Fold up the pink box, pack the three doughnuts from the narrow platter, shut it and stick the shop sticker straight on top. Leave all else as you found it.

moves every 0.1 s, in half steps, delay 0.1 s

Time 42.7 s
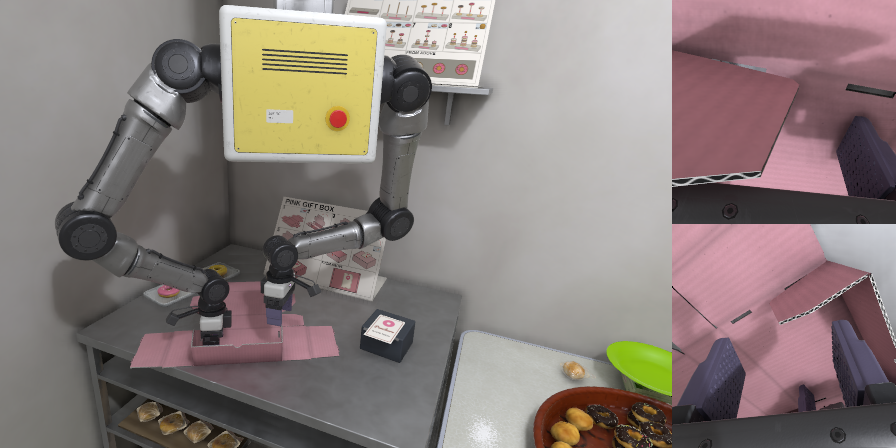C519 R472653496500600500471500404071e544592529 L428678491500600500483500599090e378580451

R513500578500572500507e539498493
R511502577500572500500e533498492
R511506577500572500507
R514524574500570500500
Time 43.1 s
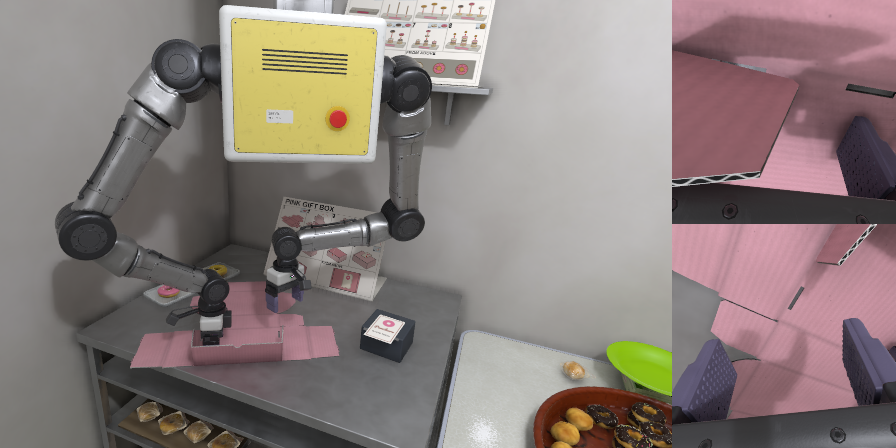C519 R473654512500600499428499431085e552591528 L428678491500600500483500599090e378580451

R513546564500570504507
R514582551499568506500
R512602538498560508500e491510469
R509576520499536506500
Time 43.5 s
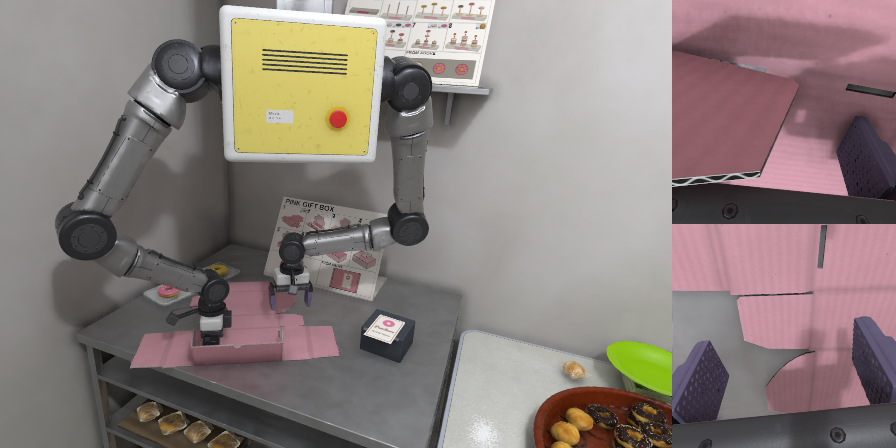C519 R476668525496600498402496478094e554593521 L428678491500600500483500599090e378581451

R505530508501514503500
R501504498
hold
R501504498
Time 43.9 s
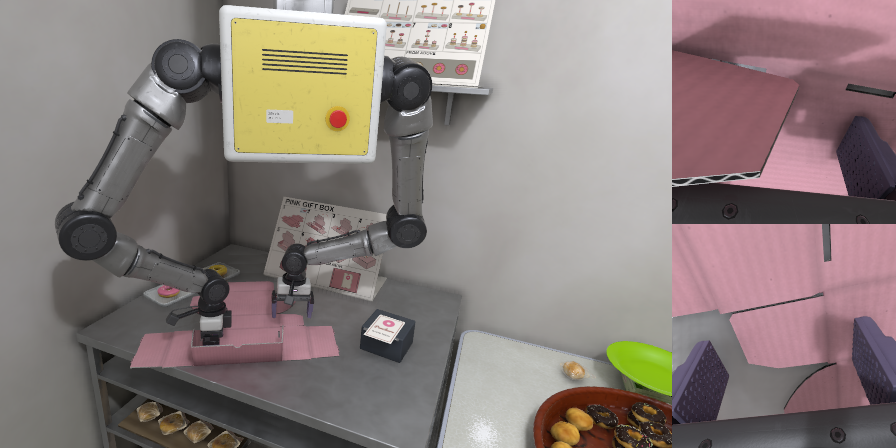C519 R476672526495600499401495485094e553593520 L428678491500600500483500599090e378581451

R498522499
R495540501
R487534499
R480510497
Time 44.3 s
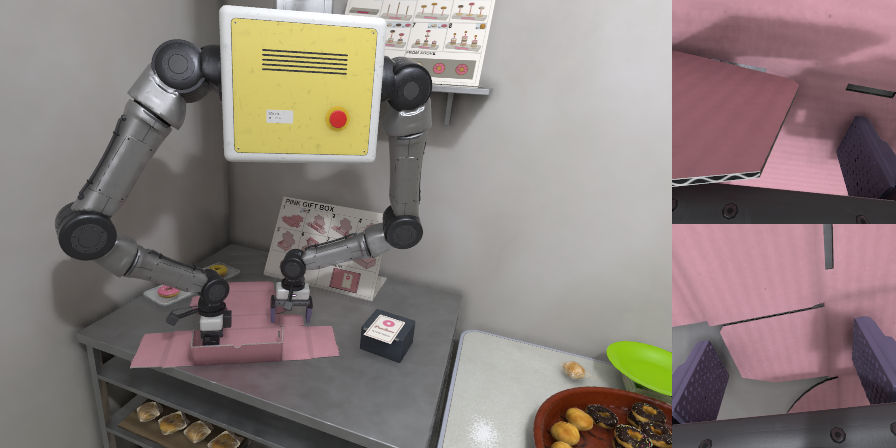C519 R475678527495600499401495484094e551594519 L428678491500600500483500599090e378581451

R480490495
R490480496
R488468497
R483462497
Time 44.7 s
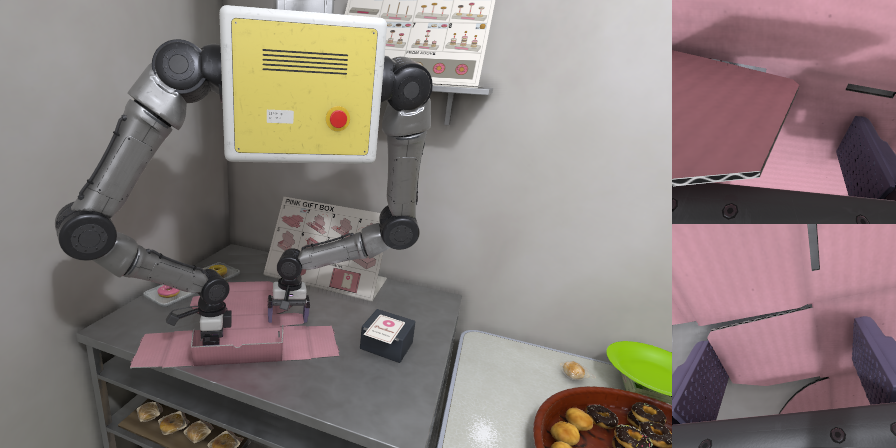C519 R473675526496600499401496484094e548594519 L428678491500600500483500599090e378580451

R477458495
R477460495e499498509
R501484498
R528514503
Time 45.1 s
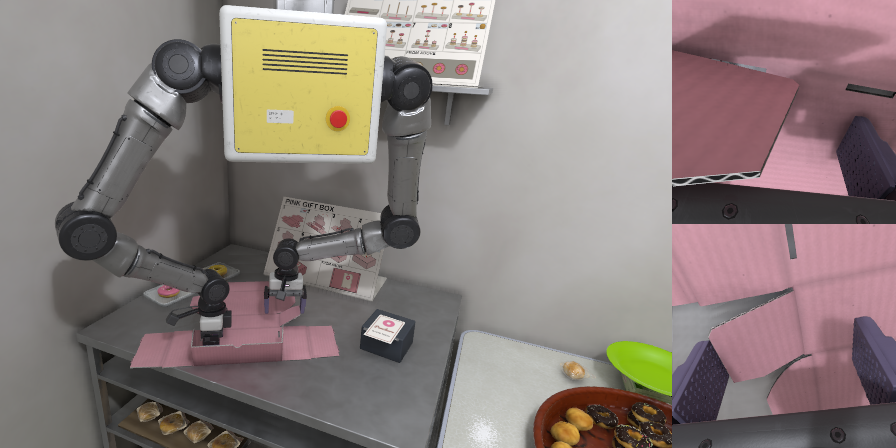C519 R471668526496600499401496484094e549594520 L428678491500600500483500599090e378580451

R536544503
R516554500
R493538496
R482508496
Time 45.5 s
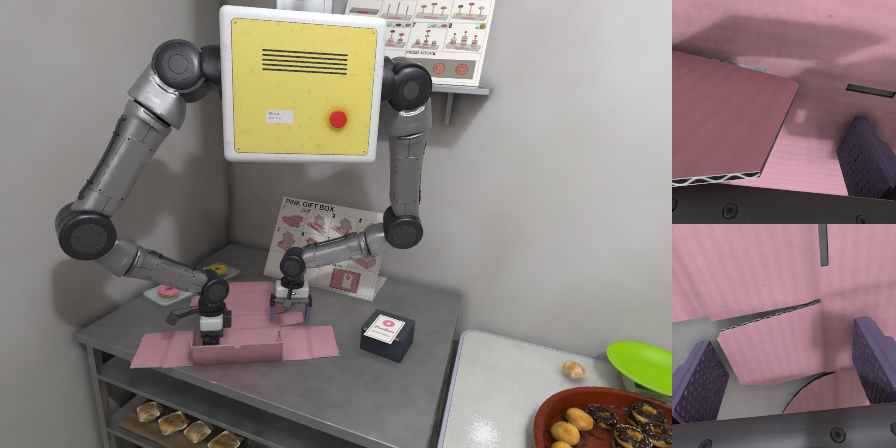C519 R475676526495600499401495484094e551594519 L428678491500600500483500599090e378580451

R479480496
R479462496
R464450494e489498510
R453450492501498503486
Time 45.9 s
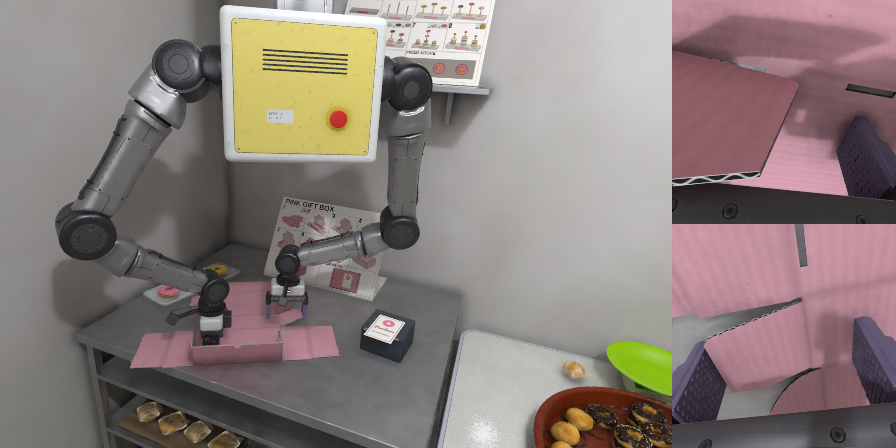C519 R472672526496600499401496484094e548594519 L428678491500600500483500599090e378580451

R444458492
R445470490500500504472
R454482491
R460496492499500502469
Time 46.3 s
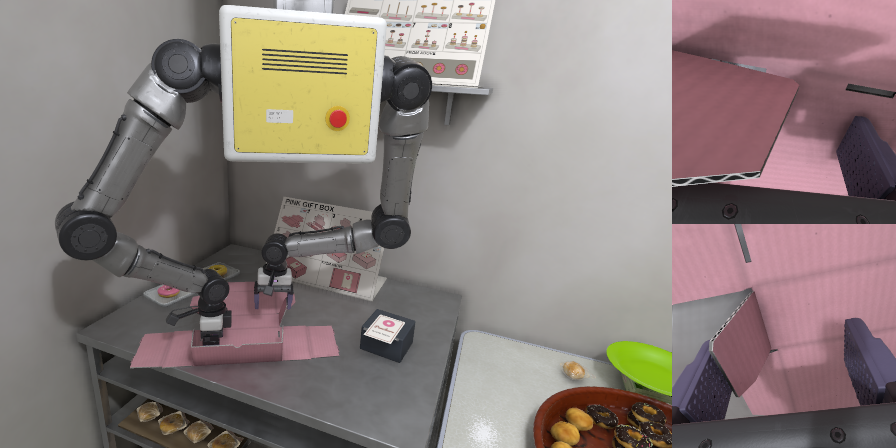C519 R461664524495600499401495484078e543594520 L428678491500600500483500599090e378580451

R462508493
R464518494500500500471
R470530496
R475538494
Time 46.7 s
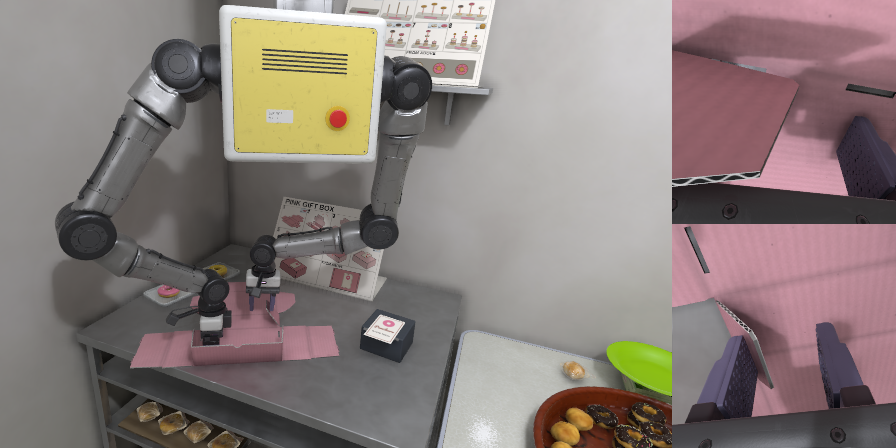C519 R453666523495600499401495484042e535594519 L428678491500600500483500599090e378580451

R484540495
R489536495e471498501
R494530499
R496522500
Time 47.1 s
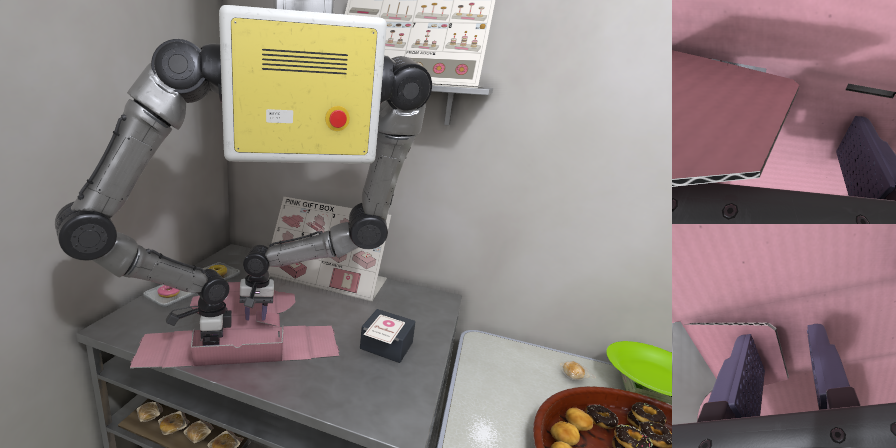C519 R450674522495600499401495484036e527594517 L428678491500600500483500599090e378580451

R501512498
R504500498
R512472500
R521440501500500500505
